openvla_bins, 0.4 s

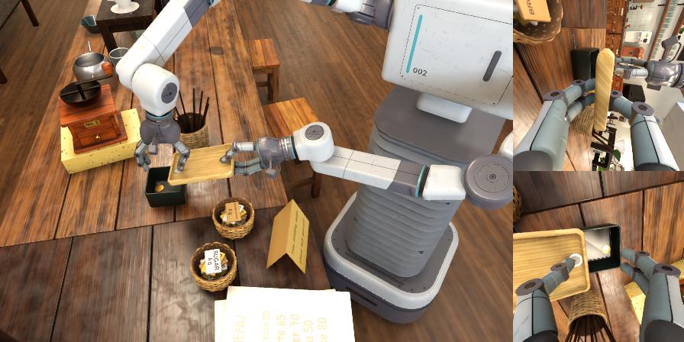R -240 -17 951, -13 69 71, -99 -8 -10, 67, tips 0 -44 145, 12 40 147, -12 40 147. L -76 -23 955, -95 21 21, -30 -65 -70, 0, tips 0 9 145, 12 -8 146, -12 -8 146. Camera 1592, -4 -69 -72

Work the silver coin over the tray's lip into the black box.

125 124 124 128 128 128 133 128 128 128 128 128 128 128 128 128 128 128 128 128 128 128 0 128 128 128 128 128 128 128 128 128
